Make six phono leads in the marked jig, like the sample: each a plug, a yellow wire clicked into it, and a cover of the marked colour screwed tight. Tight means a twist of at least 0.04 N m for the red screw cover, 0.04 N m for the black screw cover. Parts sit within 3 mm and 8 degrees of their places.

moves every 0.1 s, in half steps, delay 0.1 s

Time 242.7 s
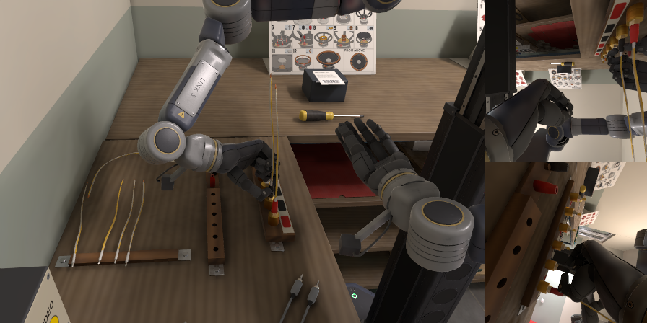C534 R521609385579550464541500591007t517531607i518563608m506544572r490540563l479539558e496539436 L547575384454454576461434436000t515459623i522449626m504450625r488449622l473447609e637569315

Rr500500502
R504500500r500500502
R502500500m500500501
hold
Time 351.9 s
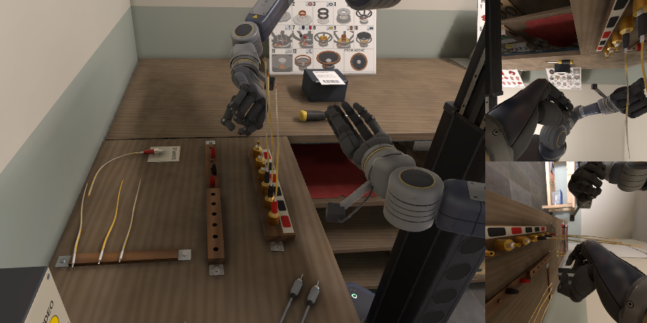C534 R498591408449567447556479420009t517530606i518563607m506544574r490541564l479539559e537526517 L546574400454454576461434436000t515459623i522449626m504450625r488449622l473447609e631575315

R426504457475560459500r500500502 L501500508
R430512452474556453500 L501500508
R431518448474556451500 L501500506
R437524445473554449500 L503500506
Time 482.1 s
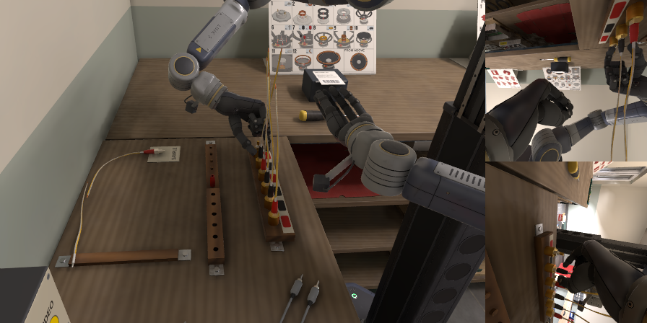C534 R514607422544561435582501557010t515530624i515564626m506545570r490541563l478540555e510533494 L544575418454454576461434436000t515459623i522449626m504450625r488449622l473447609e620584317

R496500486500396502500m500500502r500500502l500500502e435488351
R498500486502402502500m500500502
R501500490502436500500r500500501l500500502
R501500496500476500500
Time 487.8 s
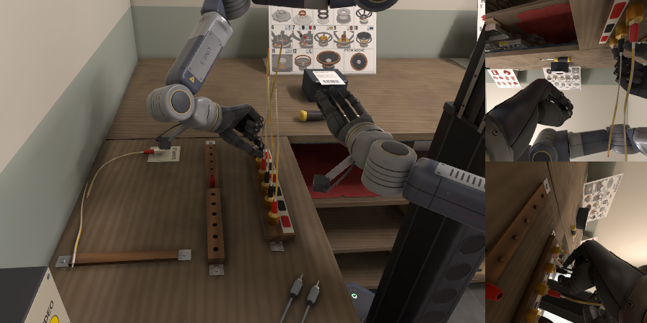C534 R514607421577562485519500598008t515530624i515564626m506543574r490540566l478539560e495533460 L544575418454454576461434436000t515459623i522449626m504450625r488449622l473447609e620584317

Rt500504500i501493499
R502500500t500504500i500494500
R504502503502526500500t501500500i500498500e505500528
R507504509500568500500t501505499i501495498m500500499r500500499l501501499
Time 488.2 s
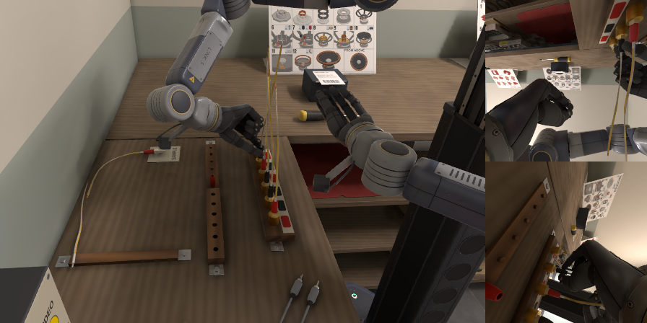C534 R514607421577562484519500598001t515534624i516557626m506543574r490540566l478539560e495533460 L544575418454454576461434436000t515459623i522449626m504450625r488449622l473447609e620584317

R508502515500596500500t501508497i501491496m501500497r500500497l501500497
R510500515500602500500l501500497
R513500510498602500500t502510497i502491497m500500497r500500497l501500497e580504637
R515500506498602500500i501492498m500500497r500500497l501501497
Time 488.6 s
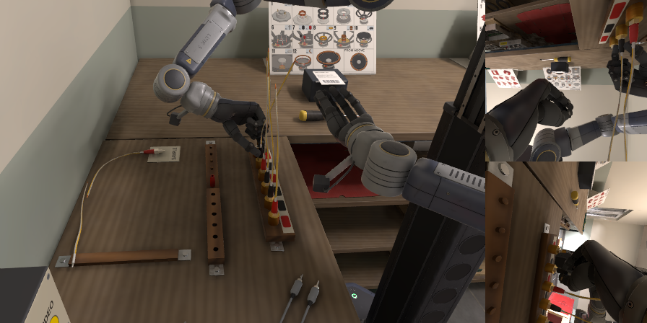C534 R515608421553562442574500568001t514534624i516556625m507543571r490540564l479539557e503534484 L544575418454454576461434436000t515459623i522449626m504450625r488449622l473447609e620584317

R515500504500602500500m500500497r500500497
R516500502500602500500m500500497r500500497l500500498
R516500498500602500500m500500497r500501497l500500498
R516500496500602500500
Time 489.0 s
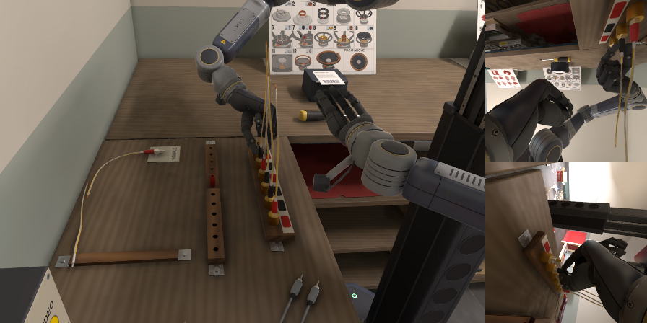C534 R516608421497562421600500497000t514535624i516557626m507543568r490540560l479540554e529535512 L544575418454454576461434436000t515459623i522449626m504450625r488449622l473447609e620585317

R515500492500602502500m500500497r500501498l500501498
R513502490500600502500
R507500493500576500500
R504498498500534500500t502508498m500501498r500501499l500501499
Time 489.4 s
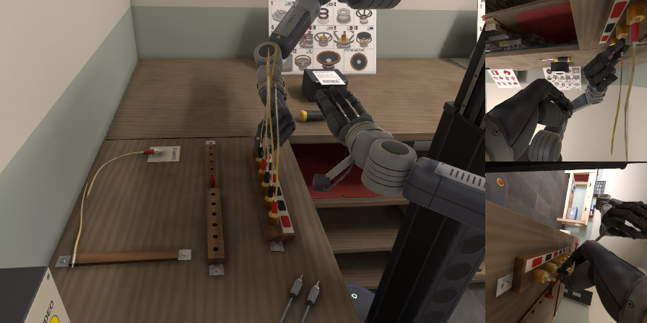C534 R516608421443562446569500428000t514535624i516557626m507544564r490541557l479541552e560536522 L544575418454454576461434436000t515459623i522449626m504450625r488449622l473447609e620585317

hold
hold
Ri502490497r499502499
Ri501491497r499501500
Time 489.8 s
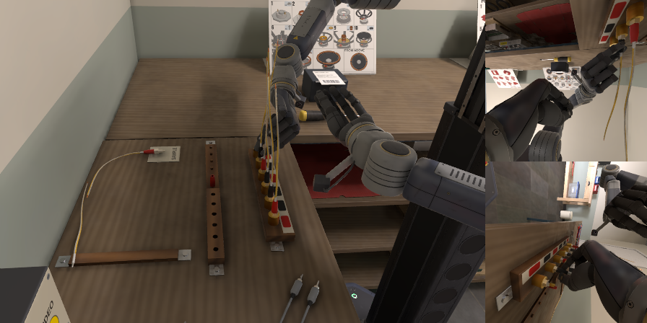C534 R516608421436562455557500418001t515535624i516557626m507545563r490541556l478541551e565536523 L544575418454454576461434436000t515459623i522449626m504450625r488449622l473447609e620585317

Rt501503499i501496499
Rt500499500i500501500r501499500
R498498502500470500500t500498500i500502500r501499500e459488497
R493498507500428500500t500497500i499503500
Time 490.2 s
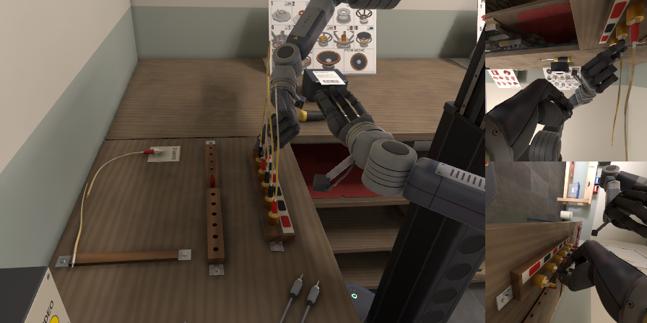C534 R516608421436562455557500418002t515534624i516558626m507545563r490542556l478542551e565536523 L544575418454454576461434436000t515459623i522449626m504450625r488449622l473447609e620585317

R487498508500404500500t500496500i499504500
R484498504500398500500i499505500m500500502r500499502l500499501
R486498500500398500500t500499500m500499507r500499506l500498505
R488498498500398500500i500502499m500500506r499499505
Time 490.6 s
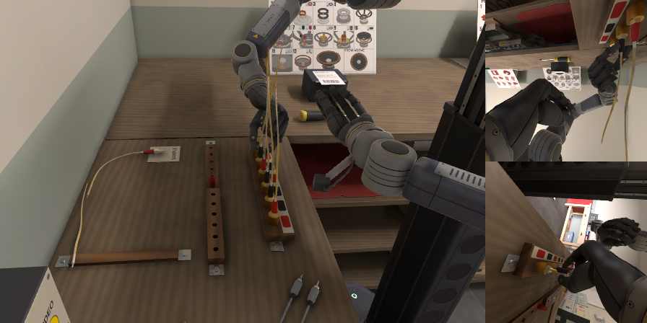C534 R515607422476562425595500469008t515530624i515562626m507545563r491541557l478541551e540534518 L544575419454454576461434436000t515459623i522449626m504450625r488449622l473447609e620585317

R489500495502396500500m500500503l501499506
R491500491502396500500m500498504r500500502
R491500489500398500500m500499504r500500502l501499502e389492359
R493500489500398500500m499500505r500500502l500500502e408486348
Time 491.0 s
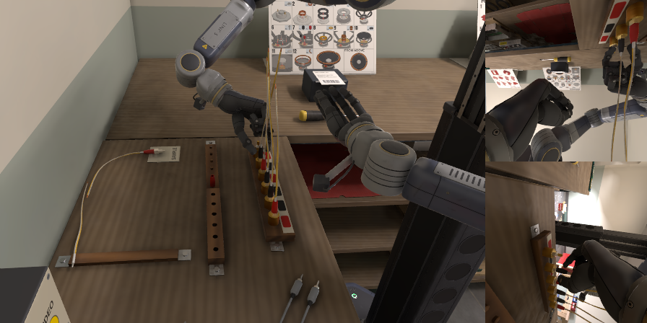C534 R515607422536562430589500545008t515530624i515564625m507543570r490540562l479539558e510534495 L544575418454454576461434436000t515459623i522449626m504450625r488449622l473447609e620585317

R496500486500396502500m499500502r500500502e433488351
R498502486502398502500i500499500m500501502r500500502e456492360
R501500490502428502500r500500502e475496398
R501500496500470500500
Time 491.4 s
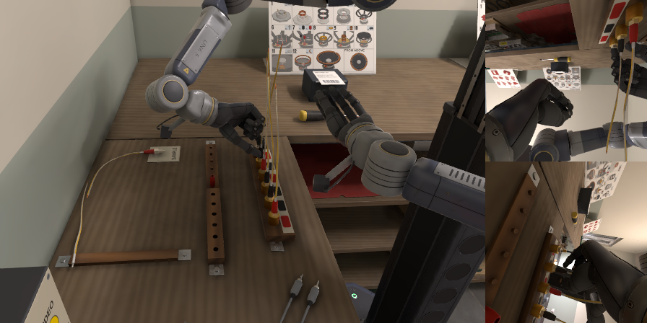C534 R514607421575561474533500595008t515530624i515564625m506543574r490540565l479539560e495531464 L544575418454454576461434436000t515459623i522449626m504450625r488449622l473447609e620584317

R502502504500494500500
hold
R502500502
hold
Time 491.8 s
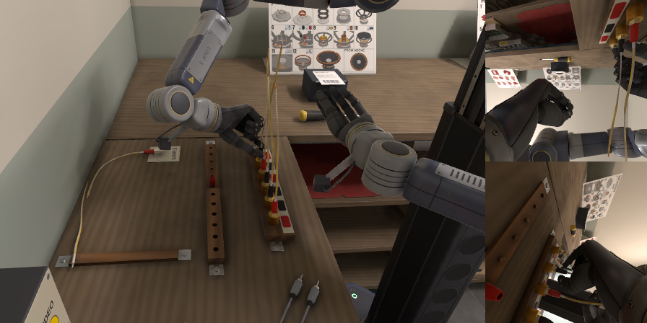C534 R514607421577561485520500598008t515530624i515563625m507544575r490540566l479539560e495531459 L544575418454454576461434436000t515459623i522449626m504450625r488449622l473447609e620585317

Rt500505500i500496500
hold
Rt500505500i500495500
R502502500t500504500i500495500
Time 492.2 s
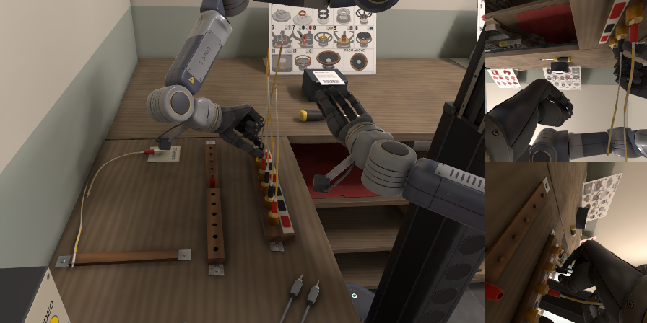C534 R514607420577561485520500598003t515534624i516560625m507544575r490540566l479539560e494531459 L544575418454454576461434436000t515459623i522449626m504450625r488449622l473447609e620585317

R502502502500512502500t500504500i500495500
R505502507500550502500t501503499i501497499m500500499
R508502513498586500500t501507497i501493497m500500497r500500498l500500498
R510502515498602500500t502508497i502492497r500500497l501500497
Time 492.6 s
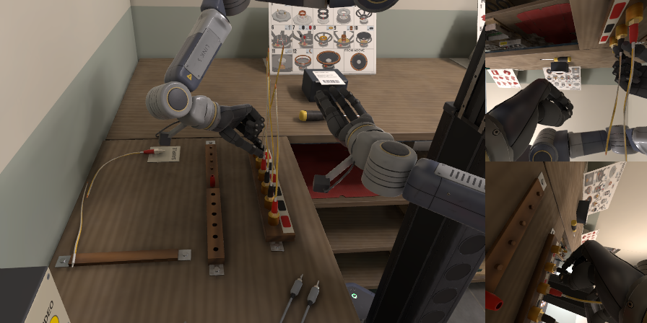C534 R514607420573562473535500593001t514535625i516558626m507544574r490540566l479539560e496531465 L544575418454454576461434436000t515459623i522449626m504450625r488449622l473447609e620585317

R514502512498604500500t502509497i501491497m500500497r500500497
R515500508498604500500m500500497r500500497l501501497e590500636
R515500506500604500500t503509498m500500497r500500497
R514500502500604500500m500500497r500500497l500500498
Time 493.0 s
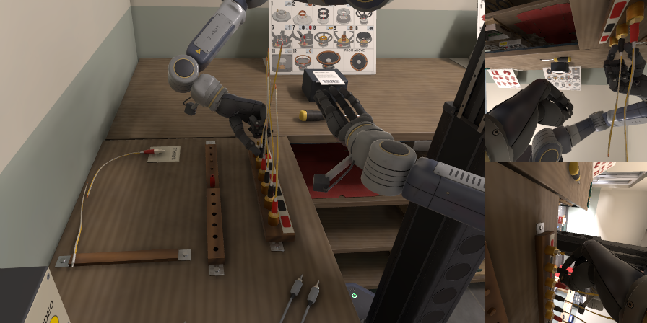C534 R515608421533562428591501542000t514536624i516557625m507544571r490540563l479540556e511532496 L544575419454454576461434436000t515459623i522449626m504450625r488449622l473447609e620585317

R516500500500602500500m500500497r500500497l500500498
R516500498500602500500
R515502494498604500500m500500497r500501497l500501498
R513502490498604500500
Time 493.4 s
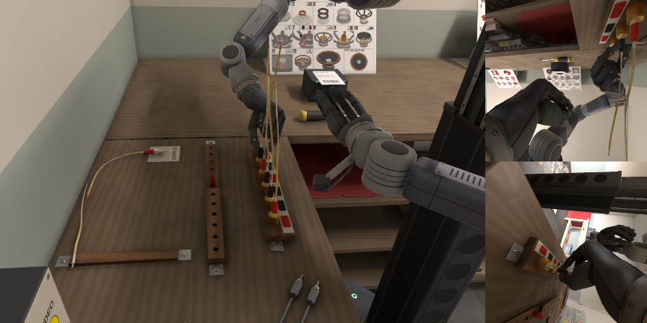C534 R516608421473562426594501467000t514536624i516558625m507544567r490540559l479540554e540532518 L544575418454454576461434436000t515459623i522449626m504450625r488449622l473447609e620584317

R511500491500590500500m500500497l500501498
R505498495500552500500
Rm500501498r499501499l500501499
hold
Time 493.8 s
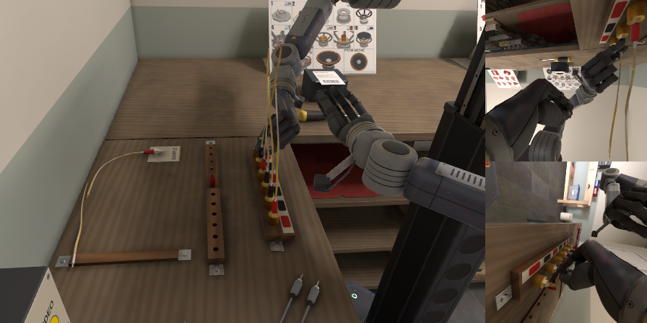C534 R516607421435561455557500418000t514536624i516558625m507544564r490541557l478541552e564535523 L544575418454454576461434436000t515459623i522449626m504450625r488449622l473447609e620585317

hold
Rr500502499
Rt501504499i500496499r500501500
Rt500499500i500499500r500499500
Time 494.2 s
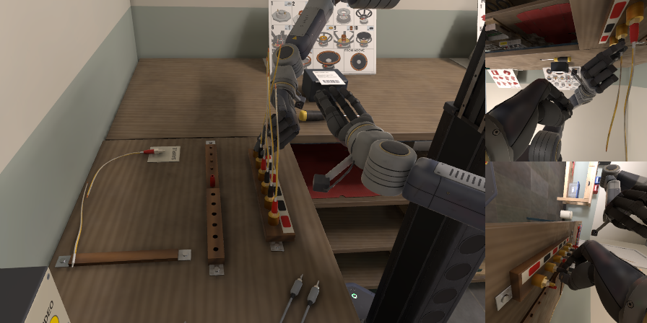C534 R516607421435561455557500418000t515536624i516558625m507545563r490542556l478542551e564535523 L544575418454454576461434436000t515459623i522449626m504450625r488449622l473447609e620585317

R498498502500476500500t500498500i500501500
R495498505500436500500t500497500i500502500
R491498507502408500500t500497500i499504500
R487498506502398500500t500497500
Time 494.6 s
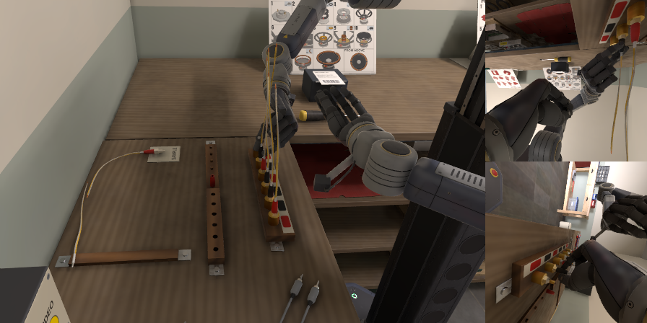C534 R516607421447561441574500433004t514534625i516559626m507545563r490541556l478542551e557534522 L544575418454454576461434436000t515459623i522449626m504450625r488449622l473447609e620584317

R484498502500398500500m500498503r500499502l501498502
R486498498500398500500m500499504r500499506l500499503
R489500493500396500500t501499500m500499507r500499505l500498506
R491500491502396500500l500499504
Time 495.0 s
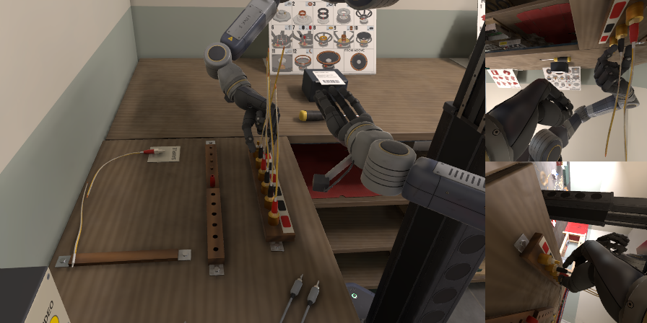C534 R515607422502561421600501504007t514531624i515563626m507544565r490540559l478540553e525532509 L543575419454454576461434436000t515459623i522449626m504450625r488449622l473447609e620584317

R493500491502398500500r500500502
R493500489500398500500m499500502r500500502l501500502
R494500487500396500500m499500502r500500502e429494350
R496500484502396502500m500500502r500500502l500500502
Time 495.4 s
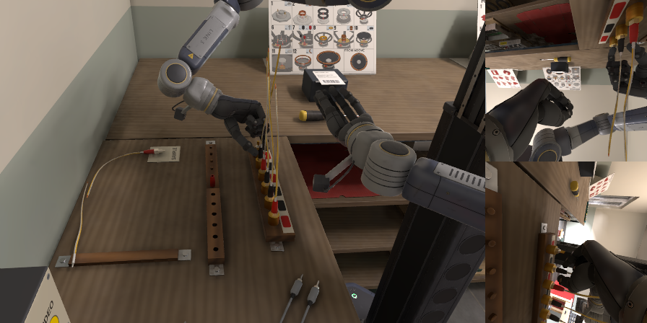C534 R514607421557561446569500573008t515530624i515563626m507543571r490540563l478539557e502533481 L544575418454454576461434436000t515459623i522449626m504450625r488449622l473447609e620584317

R499500488502420502500m500500502r500500502
R503500496500462500500m500500502l500500501
hold
hold
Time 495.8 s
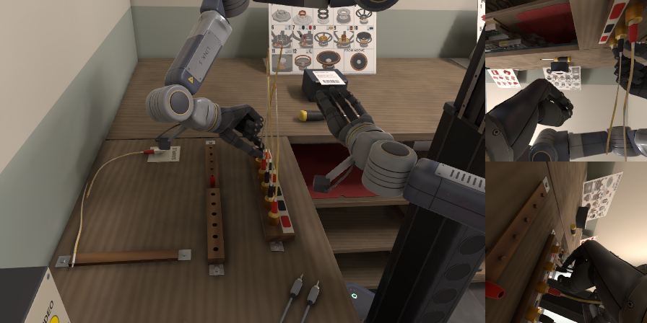C534 R514607420577561485519500598008t515530624i515563626m506543573r490540565l478539559e495531459 L544575418454454576461434436000t515459623i522449626m504450625r488449622l473447609e620584317

hold
hold
R502500498
R502502498
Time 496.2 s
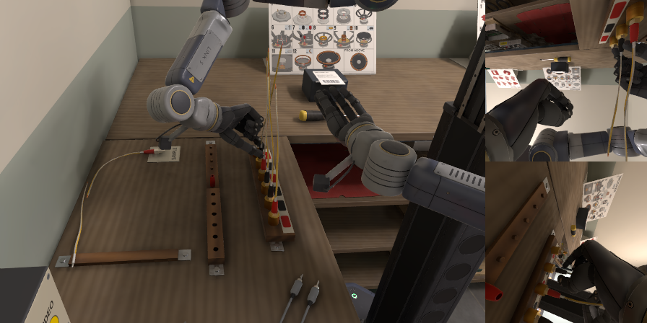C534 R514607421577561485519500598008t515530624i515563626m506543574r490540565l478539559e495531459 L544575418454454576461434436000t515459623i522449626m504450625r488449622l473447609e620584317

hold
R502500502
hold
hold
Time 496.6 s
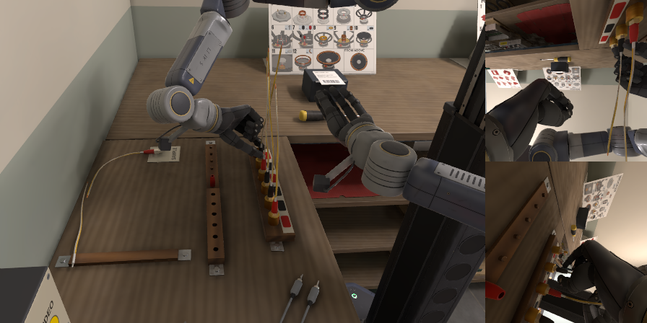C534 R514607420577561485519500598008t515530624i515563626m506543574r490540565l478539559e495532459 L544575418454454576461434436000t515459623i522449626m504450625r488449622l473447609e620584317

Rt500505500i501494500
R502498500i501493500
Rt500505500i501493500
R502500502500506502500t500505500i501494500
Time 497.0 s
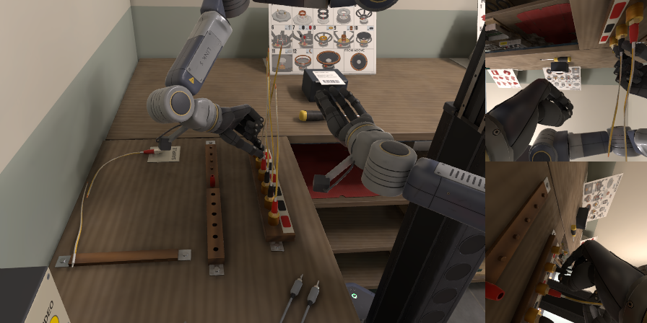C534 R514607420577561485519500598002t515534625i516558626m506543574r490540565l478539559e495532459 L544575418454454576461434436000t515459623i522449626m504450625r488449622l473447609e620584317

R503502508500542502500t500504499i501494498
R507502511500582500500t501508497i502490496m500500497r500501498l501500498
R510502515500600500500t502509497r500500497
R512502513498602500500m500500497r500500497l501500497e566500639
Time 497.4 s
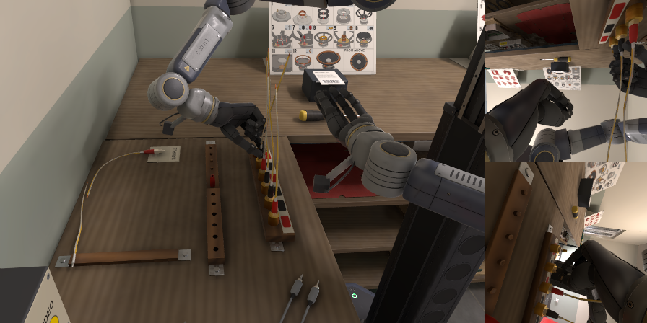C534 R515608421564562455557500582000t514534625i516556626m506543572r490540564l479539558e498532471 L544575418454454576461434436000t515459623i522449626m504450625r488449622l473447609e620584317

R513500508498602500500t502509497m500500497r500500497e586498636
R515500506500602500500m500500497r500500497l501500498
R515500504500602500500i501491497m500500497r500500497l500500498
R516500500500602500500
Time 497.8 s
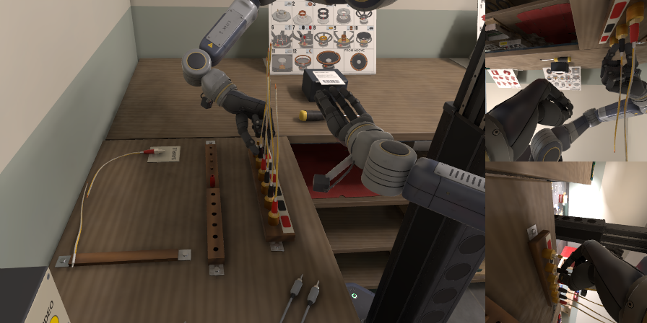C534 R515608421514562423598500518000t514535624i517556626m506544568r490540561l479539555e516533502 L544575418454454576461434436000t515459623i522449626m504450625r488449622l473447609e620585317

R516502498500602500500t503508498m500500497r500501497l500500498
R515502494498602500500
R515502492500602502500m500500497l500501498
R513500490500594502500
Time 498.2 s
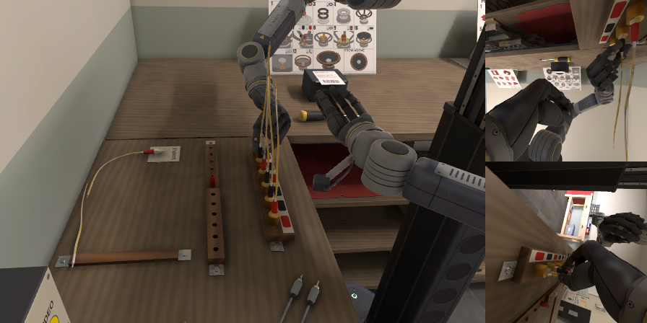C534 R516608421455562435582500443000t515535624i516556626m506544565r490541558l479540553e548534520 L544575418454454576461434436000t515459623i522449626m504450625r488449622l473447609e620585317

R507498495500558502500t503509497m500501498r499501499
R502500498500520500500l500501499
Rt502506498i501494498r500502499
Rt501504499i500496499m500500502r500501501l500500501
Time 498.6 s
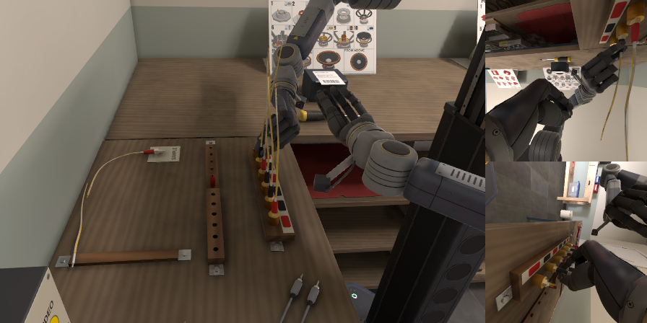C534 R516608421435561455557500418001t516535624i516556626m506545563r490541557l478541552e564536523 L544575418454454576461434436000t515459623i522449626m504450625r488449622l473447609e620585317

Rm500499503r500500502
R502500500t501503499i501496499m500500502
Rt500501500i500499500m500500499r500500499l500500499
R500498500500488500500t500499500i500501500
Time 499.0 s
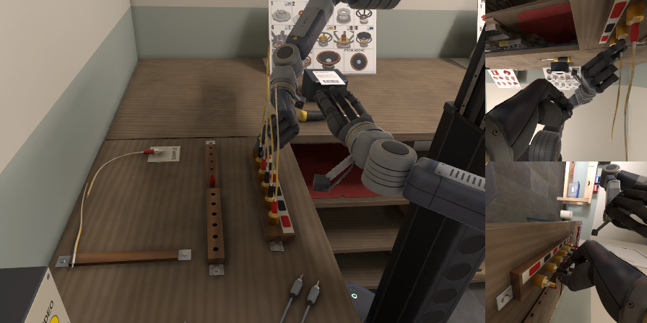C534 R516608421435561455557500418001t516534624i516557626m506544566r490542558l478541553e564536523 L544575418454454576461434436000t515459623i522449626m504450625r488449622l473447609e620585317

R497498504500450500500t500498500i500502500m500500498
R491498507502416502500t500496500i500503500
R487498506502402500500t501496500i500504500
R486500504500398500500t501499500
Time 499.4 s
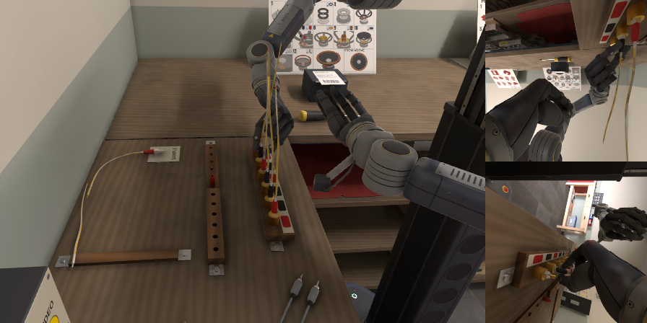C534 R516607422460562432587501450006t515531624i516560626m506544563r490542557l478541552e553533521 L544575419454454576461434436000t515459623i522449626m504450625r488449622l473447609e620585317

R488500500500398500500i499503499m500500501r500500501l501500501
R487498496500398500500t499501500m500500504r500498503l500500503
R489498493500396500500t499500500m500499504r500499506l501499503
R491500491502396500500m500499507r500499505l501497503
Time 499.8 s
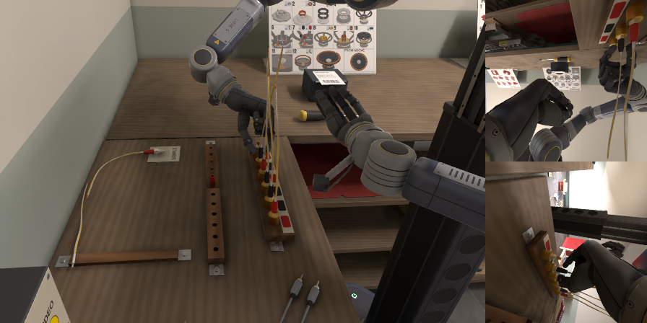C534 R515607422519561423597501525008t516531624i515563625m507544566r490541559l478541554e521533506 L544575418454454576461434436000t515459623i522449626m504450625r488449622l473447609e620585317

R493502489502398500500r500499503l501498503
R494500487500398500500m500500505r500500502e421496353
R496500484500396502500i500499500r500500502l500500502e441490354
R498500486502406502500m500500502r500500502e461490368
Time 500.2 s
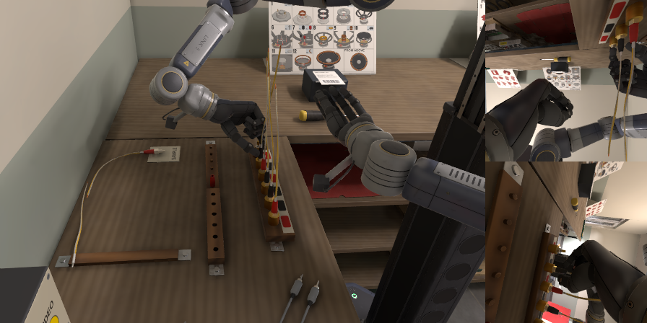C534 R514607421564561453560500580008t515531624i515564625m507543572r490540563l479538557e500533477 L544575418454454576461434436000t515459623i522449626m504450625r488449622l473447609e620584317

R501502492502444500500r500500502l500500502
hold
Rl500501501
hold
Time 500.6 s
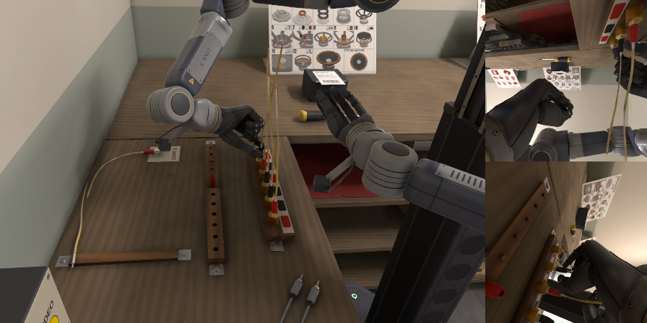C534 R514607420578561485519499598007t515531624i515563625m507543574r490540566l478538559e495532459 L544575418454454576461434436000t515459623i522449626m504450625r488449622l473447609e620585317

hold
R502498500i500499500
Rt500505500i501495500
hold
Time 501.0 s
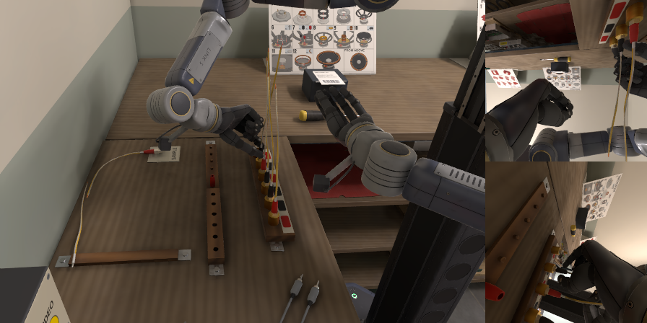C534 R514607420577561485519500598007t515531624i515563626m507543574r490540566l478539559e495532459 L544575418454454576461434436000t515459623i522449626m504450625r488449622l473447609e620585317

Ri501495500
R502502502498508502500t500504500i500495500
R505502507498544502500t500501499i500498499
R507502511500582500500t501505498i501494498m500500499r500500499l501500499
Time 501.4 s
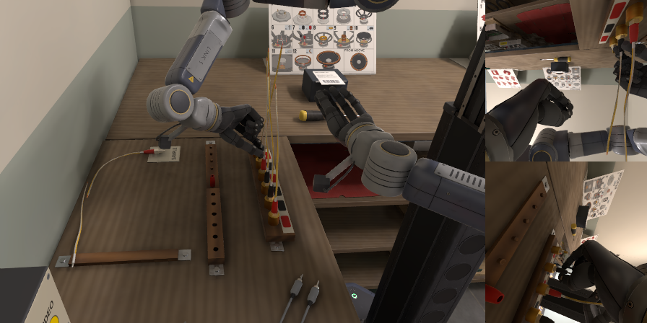C534 R514607420576562480526500597001t515535625i516558626m507543574r490540566l478539559e495532460 L544575418454454576461434436000t515459623i522449626m504450625r488449622l473447609e620585317

R510502515500598500500t501509497i501492497m500500497r500500497l501500497
R512502513498602500500
R513500508498602500500m500500497r500500497l501500497
R515500506500602500500t503508498m500500497r500500497e607498628
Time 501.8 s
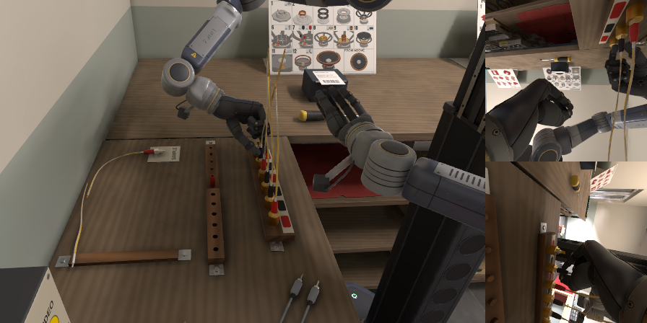C534 R515608421542562433585501553000t514536624i516557625m507543571r490540563l479539557e505534488 L544575418454454576461434436000t515459623i522449626m504450625r488449622l473447609e620585317

R516500502500602500500m500500497r500500497l500500498
R516500500498602500500m500500497r500500497l500500498
R516502498498600500500
R516502496500600500500m500500497r500501497l500501498
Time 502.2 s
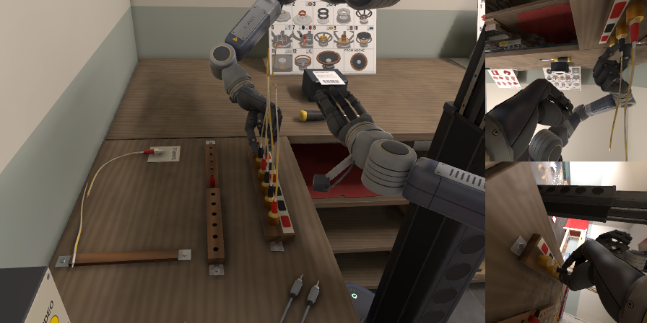C534 R516608421483561423598500478000t514536624i516557625m507543567r490540560l479539554e532534513 L544575418454454576461434436000t515459623i522449626m504450625r488449622l473447609e620585317

R515502492500602500500
R513500490500596502500m500500497l500501498
R507498493500558502500m500501498r499501499l500501499
R502500498500518500500
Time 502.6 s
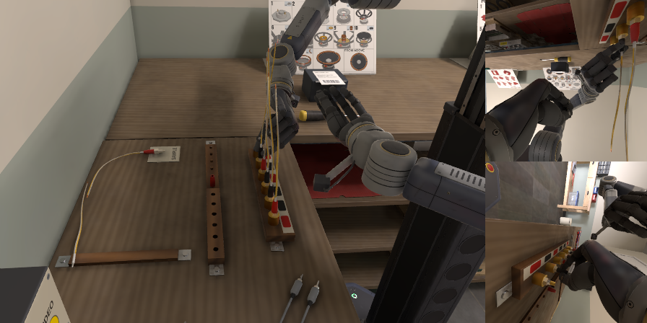C534 R517607421436561453559500420000t514535624i516557625m507544564r490541557l479541552e562536523 L544575418454454576461434436000t515459623i522449626m504450625r488449622l473447609e620585317

R498502500500502500500
Rm500501499r500501499l500501499
R500500500
hold
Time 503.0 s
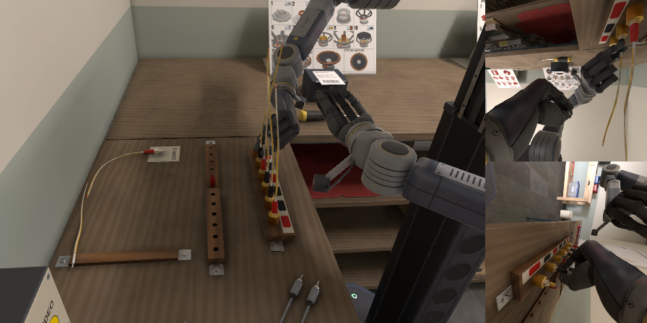C534 R516608421435561455557500418001t514535624i516557625m507545563r490542556l478542551e565536523 L544575418454454576461434436000t515459623i522449626m504450625r488449622l473447609e620585317

Rt501504499i500497499
Rt500499500i500501500m500499501r500500501l500499501
R507496505500492500500t500498500i500502500
R516494514500478500500t500497500i500503500
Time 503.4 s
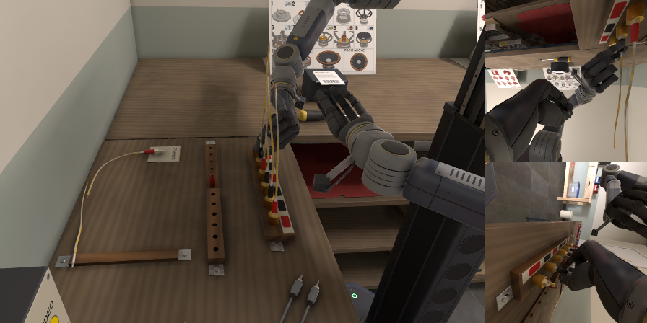C534 R516607421435561454558500418002t514534624i516558625m507545563r490542557l478541551e565536523 L544575418454454576461434436000t515459623i522449626m504450625r488449622l473447609e620585317

R517490526502458500500t500496500i499503500
R509486539502438500500t500496500i499504500m500499503r500498502l501499502
R490484548500424500500t501497500m500497504r500497504l501499504
R468482548500416500500i500502500m499499506r500499506l501499503
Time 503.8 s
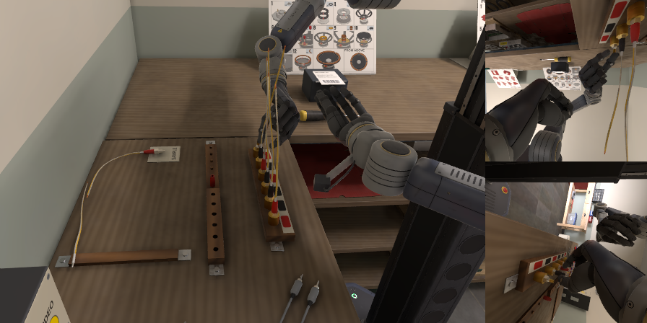C534 R519605428456562435583501445008t514530624i515562625m507544565r490541558l478540553e561531523 L544575418454454576461434436000t515459623i522449626m504450625r488449622l473447609e620585317

R455480542500414500500l501498503
R452480534500414500500i500501500m500501503r500500502l501498503
R457484526500420500500m500500502r500500502
R464488519502426500500m500500502r500500502
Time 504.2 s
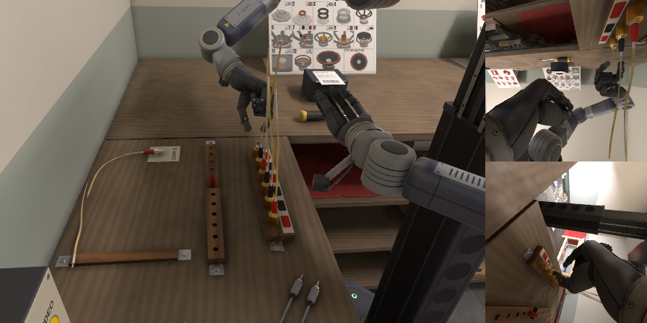C534 R512601437504561421600501506009t515529624i515564625m506543570r490540563l479538557e535528516 L544575419454454576461434436000t515459623i522449626m504450625r488449622l473447609e620585317

R477492509502448500500m500500502l500501501
R492496501500478500500m500500502r500501501
Rm500501502l500501501
Rr500500501
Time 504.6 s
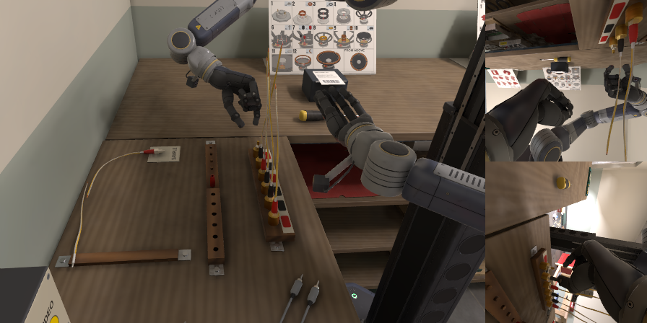C534 R508600439528561426593500536009t515529624i515564625m507543573r490540565l479539558e520527505 L544575418454454576461434436000t515459623i522449626m504450625r488449622l473447609e620584317

Rl500500501
hold
Rt500496501i499505501
Rt500485502i499518502
